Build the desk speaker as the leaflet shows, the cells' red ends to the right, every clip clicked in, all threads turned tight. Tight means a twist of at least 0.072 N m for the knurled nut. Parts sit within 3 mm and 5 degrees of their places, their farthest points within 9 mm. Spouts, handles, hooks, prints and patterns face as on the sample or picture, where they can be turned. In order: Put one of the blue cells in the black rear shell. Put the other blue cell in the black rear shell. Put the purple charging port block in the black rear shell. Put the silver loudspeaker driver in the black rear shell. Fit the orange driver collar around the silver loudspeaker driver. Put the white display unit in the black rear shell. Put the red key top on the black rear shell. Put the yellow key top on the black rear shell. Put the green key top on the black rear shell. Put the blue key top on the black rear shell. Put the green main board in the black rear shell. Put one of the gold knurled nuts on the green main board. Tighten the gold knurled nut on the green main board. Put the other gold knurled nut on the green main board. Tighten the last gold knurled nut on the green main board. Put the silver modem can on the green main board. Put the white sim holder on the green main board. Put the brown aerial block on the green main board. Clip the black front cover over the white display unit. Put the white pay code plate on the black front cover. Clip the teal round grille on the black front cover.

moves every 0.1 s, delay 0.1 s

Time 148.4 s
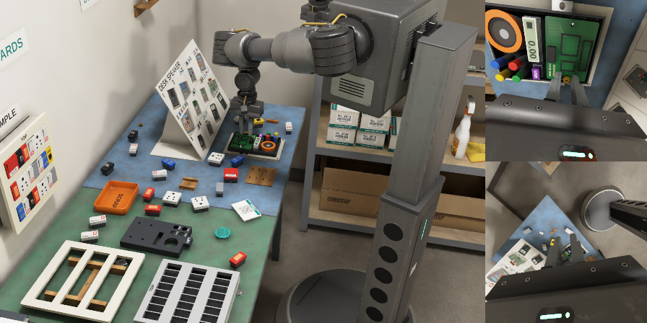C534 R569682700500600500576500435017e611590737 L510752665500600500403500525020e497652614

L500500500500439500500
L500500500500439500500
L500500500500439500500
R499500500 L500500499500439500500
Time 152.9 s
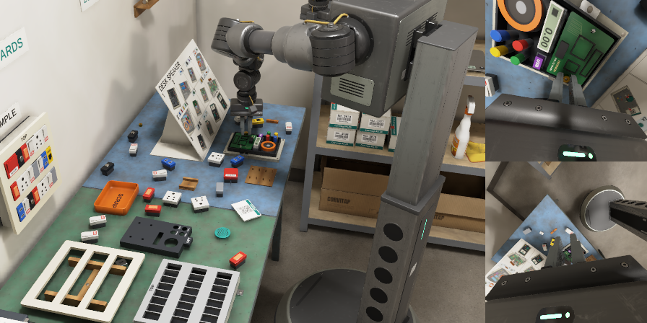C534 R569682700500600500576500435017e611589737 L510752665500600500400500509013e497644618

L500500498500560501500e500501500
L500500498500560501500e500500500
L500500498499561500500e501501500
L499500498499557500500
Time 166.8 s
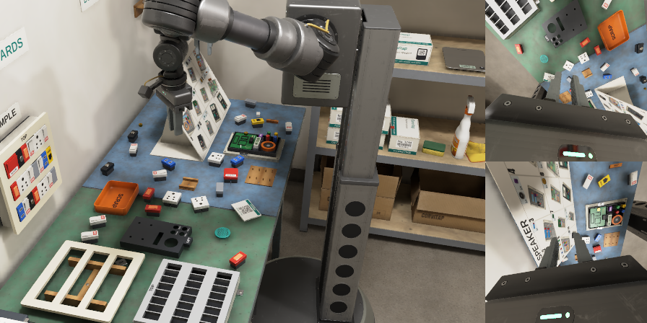C534 R473682677500600500599500485030e489590731 L463681550500600500446500584020e472581497

hold
hold
hold
hold
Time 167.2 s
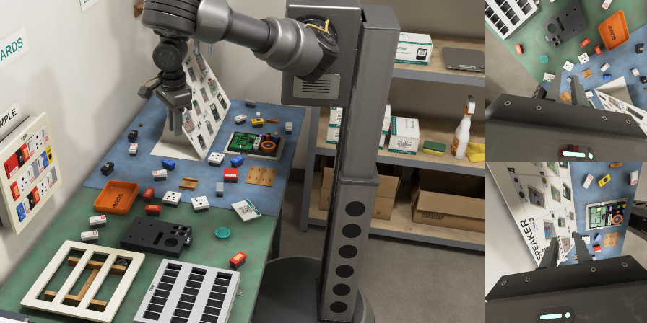C534 R473682677500600500599500485030e489590731 L463682550500600500446500584020e472581497

R495503502500501500500 B500500500
R487506503500503500500
R472507504500507501500
R459506506500510501500
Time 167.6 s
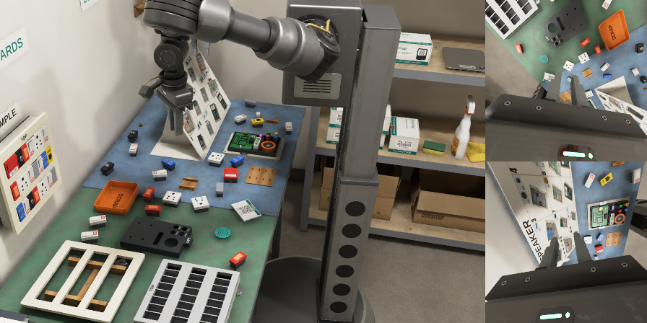C534 R470683677500600500598500483030e488591731 L463682550500600500446500584020e472581497

R448503509500511502500
R443502510500512502500e488504488
R442505511500512502500e485505484
R443512511500512502500e483511483
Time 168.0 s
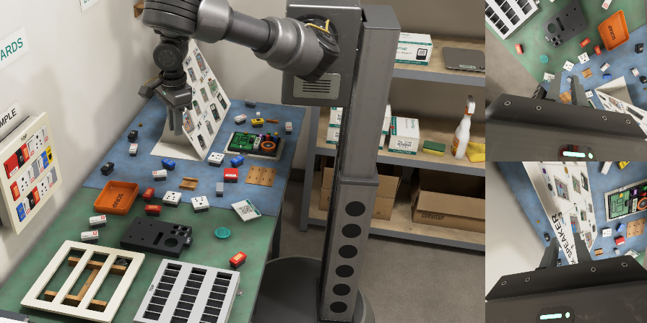C534 R449685681499600500595501468030e485594728 L463682550500600500446500584020e472581497

R447524512499511502500e481520483
R452533512499509502500
R460542513500509502500
R466549512500509502500
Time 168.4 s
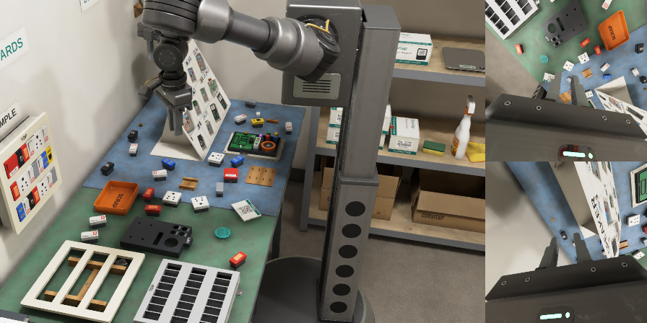C534 R429694685497600499589502455030e477600721 L463682550500600500446500584020e472581497

R473553509500511502500
R479556508499513502500
R486558505499516502500e491543490
R490559503499518503500e493542490
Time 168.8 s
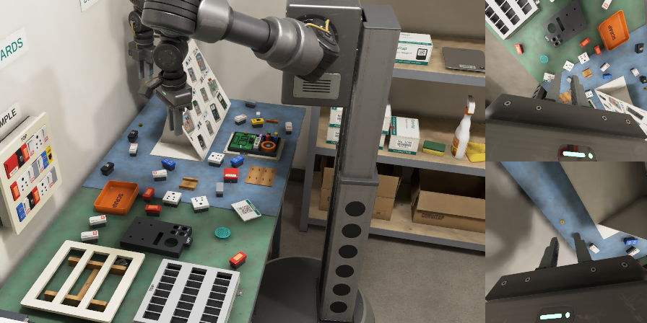C534 R419715689496600499581503441030e471616715 L463682550500600500446500584020e472581497

R494556501499519503500
R496549501498520503500
R497539499498520503500
R496530499498520502500
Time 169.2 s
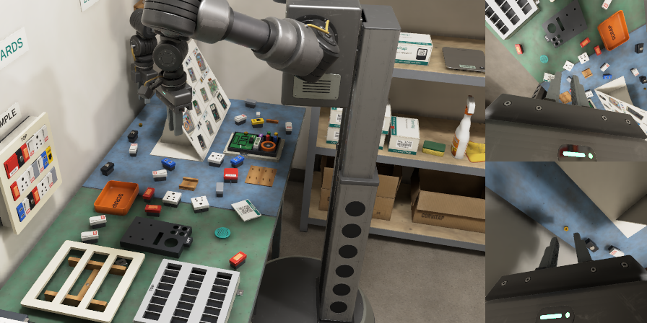C534 R416736690492600499562504422030e470632712 L463682550500600500446500584020e472581497

R495519498498520502500
R495510498498520502500
R495505497497521503500
R495504498497521503500
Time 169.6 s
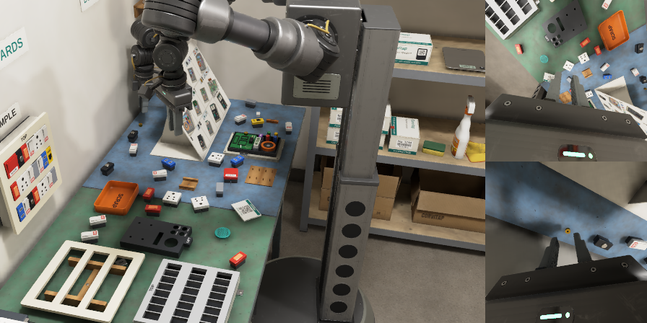C534 R415743689490599499538503408030e470641710 L463682550500600500446500584020e472581497

R494508498497518502500
R494513498498515501500
R496513498499509501500
R498509499499505501500
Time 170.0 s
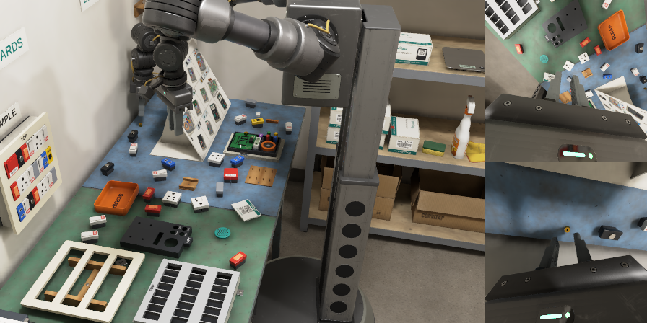C534 R412747688487599498516500401030e471645709 L463682550500600500446500584020e472581497

hold
R500501501
hold
hold
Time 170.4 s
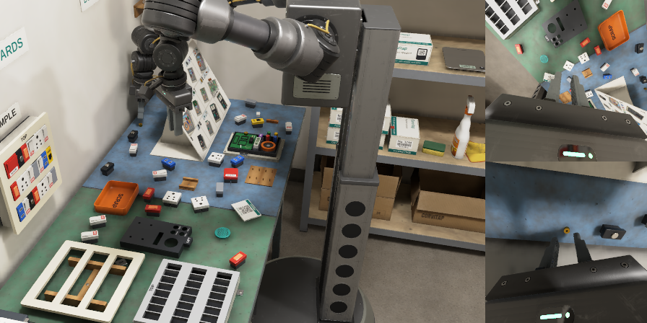C534 R412749688486599498513500401030e471647708 L463682550500600500446500584020e472581497

hold
R500506499501500500494
R499513498
R498520498
R497523498
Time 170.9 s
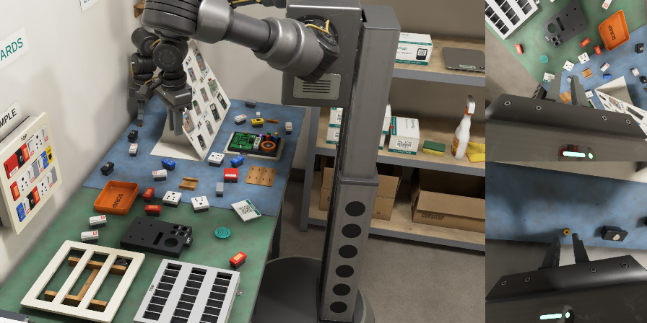C534 R412751688486599499513500401024e471649706 L463682550500600500446500584020e472581497

R497518499
R499511499
R499504500
hold
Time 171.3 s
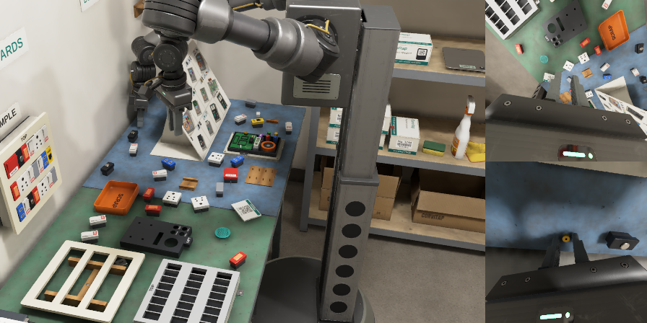C534 R411758687486599499513500401024e470655700 L463682550500600500446500584020e472581497

R500500500
hold
R500500500500500500476
hold
hold
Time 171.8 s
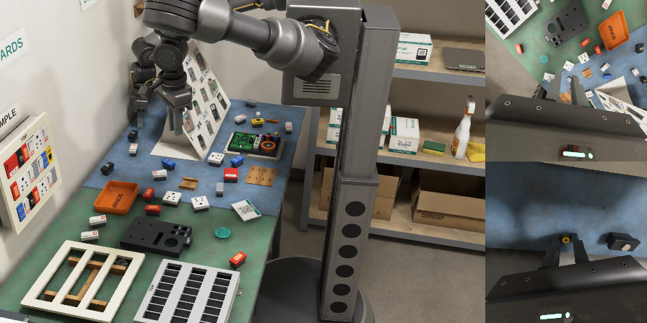C534 R411759687486599499513500401024e470655700 L463682550500600500446500584020e472581497

hold
hold
hold
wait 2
R501493500e498491504
